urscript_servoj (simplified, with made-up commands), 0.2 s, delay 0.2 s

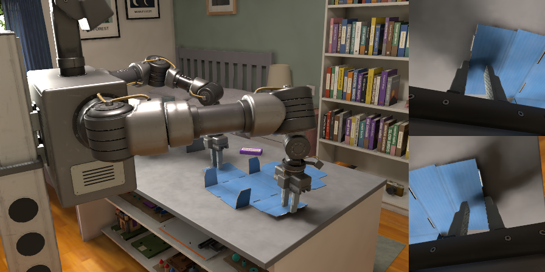R joints 93 21 -113 77 -65 11 -34, 599 -198 638, 0 8 -100, 3 -100 -8, 27. L joints 94 24 -115 82 -64 9 -29, 586 212 638, 0 -8 -100, 4 -100 8, 28. Torso joints 506. Base. Camera -112 -973 1209, 45 83 -31, 87 -49 -3
right: servoj([1.6308, 0.3729, -1.9794, 1.3472, -1.1362, 0.1855, -0.5984])
right: rq_move(191)
left: servoj([1.6480, 0.4215, -2.0020, 1.4325, -1.1134, 0.1629, -0.5054])
left: rq_move(191)
set_torso([0.506])
set_base([0.000, 0.000, 0.0000])

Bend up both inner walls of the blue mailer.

right: servoj([1.6607, 0.3945, -1.9183, 1.3847, -1.1340, 0.2368, -0.5759])
right: rq_move(195)
left: servoj([1.6778, 0.4501, -1.9393, 1.4753, -1.1038, 0.2103, -0.4824])
left: rq_move(195)
set_base([0.000, 0.000, 0.0003])
